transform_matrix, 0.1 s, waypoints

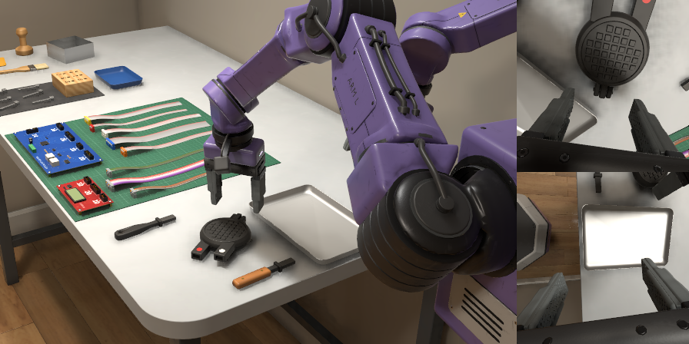R 475 39 170, 17 21 -96, 90 36 24, 94. L 615 228 57, 9 -9 -99, 68 73 0, 70. Camera -413 620 681, 82 -34 -46, -38 -92 2
right matrix: -0.399 0.901 0.168 0.475 0.907 0.362 0.214 0.039 0.132 0.238 -0.962 0.170; gripper: 0.094
left matrix: -0.725 0.682 0.093 0.615 0.676 0.731 -0.091 0.228 -0.130 -0.003 -0.991 0.057; gripper: 0.070

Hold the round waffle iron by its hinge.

right matrix: -0.391 0.905 0.171 0.475 0.911 0.353 0.215 0.039 0.134 0.240 -0.962 0.168
left matrix: -0.718 0.688 0.101 0.616 0.682 0.725 -0.093 0.228 -0.137 0.002 -0.991 0.053
